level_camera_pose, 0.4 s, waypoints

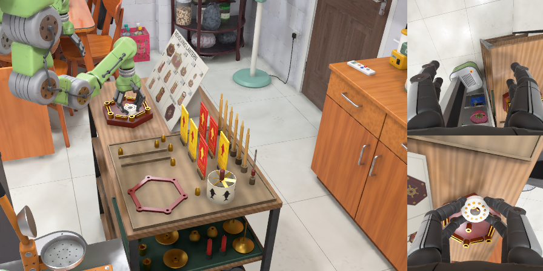R -249 934 1573, 3 100 3, -87 4 -50, 28, tips 19 -21 146, 18 23 146, -18 23 146, -18 -22 146. L -570 859 1900, 0 100 0, 99 0 12, 126, tips 18 74 147, 18 -74 147, -18 -74 147, -18 74 147. Base. Camera 1028, 2 56 83, 100 -4 0
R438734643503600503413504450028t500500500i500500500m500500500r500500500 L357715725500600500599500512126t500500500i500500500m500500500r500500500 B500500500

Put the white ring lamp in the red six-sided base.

R432736664500600501416501445013t499515494i501479492m501478492r500520493
